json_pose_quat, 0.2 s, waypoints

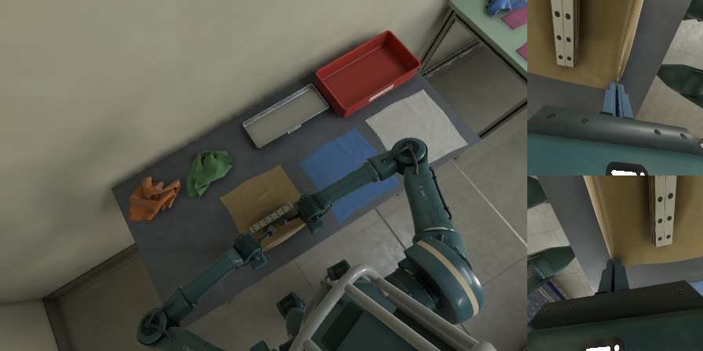R 338 -88 40, -4 0 -100, 100 0 -4, 2. L 336 122 40, -4 -1 -100, -100 1 4, 2. Base. Camera 220 53 1133, 30 -8 -95, -51 -85 -9
{"right": {"position": [0.338, -0.088, 0.040], "rotation": [0.016, -0.706, -0.708, 0.013], "gripper": 0.002}, "left": {"position": [0.336, 0.122, 0.040], "rotation": [0.018, 0.705, -0.709, -0.011], "gripper": 0.002}, "base": [0.000, 0.000, 0.000]}

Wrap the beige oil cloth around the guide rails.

{"right": {"position": [0.349, -0.088, 0.055], "rotation": [0.030, -0.706, -0.707, 0.028], "gripper": 0.000}, "left": {"position": [0.347, 0.121, 0.055], "rotation": [0.032, 0.705, -0.709, -0.024], "gripper": 0.000}}
